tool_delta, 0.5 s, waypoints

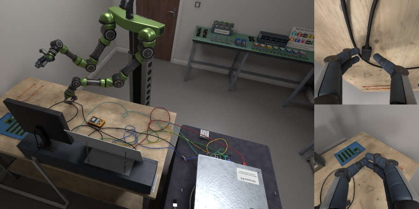R -894 902 1262, -70 50 -50, -58 0 81, 0, tips 0 -4 144, 12 5 146, -12 4 146. L -691 1208 1187, -25 95 17, -57 0 -82, 31, tips 0 25 146, 12 -24 147, -12 -24 147. Base. Camera 2107, 6 70 71, 100 -8 0

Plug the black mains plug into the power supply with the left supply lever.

R500500500500500500500t500502500i500500499m500498499 L503500514500500501501t500500500i500500500m500500500 B500500500
